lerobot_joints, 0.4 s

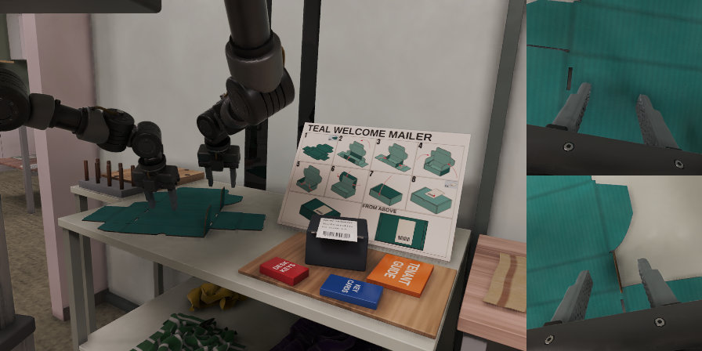R joints 39 6 -44 54 -24 -55 59, 671 -110 85, 46 4 -89, 9 -100 0, 56. L joints 32 0 -52 57 -16 -61 66, 580 35 32, 39 -1 -92, -1 -100 0, 55. Torso joints 945. Base. Camera -385 -404 350, 96 16 -22, 17 -99 3
{"right_j1.pos": 39.1, "right_j2.pos": 5.9, "right_j3.pos": -44.0, "right_j4.pos": 54.4, "right_j5.pos": -24.3, "right_j6.pos": -54.6, "right_j7.pos": 59.0, "right_grip.pos": 51, "left_j1.pos": 32.0, "left_j2.pos": 0.5, "left_j3.pos": -52.4, "left_j4.pos": 57.3, "left_j5.pos": -16.5, "left_j6.pos": -61.2, "left_j7.pos": 65.9, "left_grip.pos": 50, "t1.pos": 944.7, "forward.pos": 0.0, "left.pos": 0.0, "turn_left.pos": 0.0}

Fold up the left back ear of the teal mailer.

{"right_j1.pos": 33.8, "right_j2.pos": 5.9, "right_j3.pos": -43.3, "right_j4.pos": 63.7, "right_j5.pos": -26.4, "right_j6.pos": -62.4, "right_j7.pos": 61.9, "right_grip.pos": 71, "left_j1.pos": 31.2, "left_j2.pos": 6.9, "left_j3.pos": -47.2, "left_j4.pos": 63.3, "left_j5.pos": -19.3, "left_j6.pos": -61.7, "left_j7.pos": 65.0, "left_grip.pos": 50, "t1.pos": 944.6, "forward.pos": 0.2, "left.pos": 0.0, "turn_left.pos": 0.0}
